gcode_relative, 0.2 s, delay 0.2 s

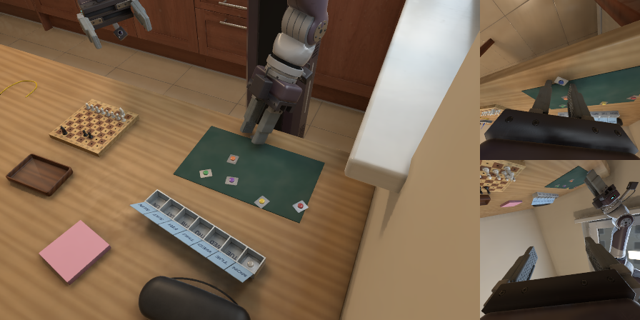R 408 -54 169, 39 92 -7, -91 40 9, 94. L 363 236 21, 47 -13 -87, 36 93 6, 32. Camera 794 519 500, -54 -40 -74, -59 81 0

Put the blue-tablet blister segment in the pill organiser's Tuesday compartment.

T2 G91 G1 X1.7 Y0.2 Z4.4 A0.0 B0.0 C0.0 S9.3
